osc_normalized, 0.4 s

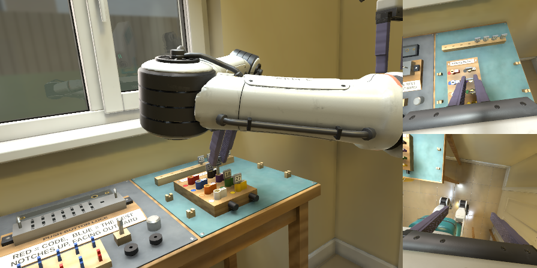R 304 -205 1145, 0 0 -100, 0 -100 0, 128. L 527 229 948, 45 0 -89, 0 -100 1, 23. Base. Camera -37 627 1174, 83 -52 -22, -55 -83 -9

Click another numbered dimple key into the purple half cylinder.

[0.000, 0.000, 0.000, 0.000, 0.000, 0.000, -1.00, 0.002, -0.001, -0.041, 0.000, 0.000, 0.000, 1.00, 0.000, 0.000, 0.000]
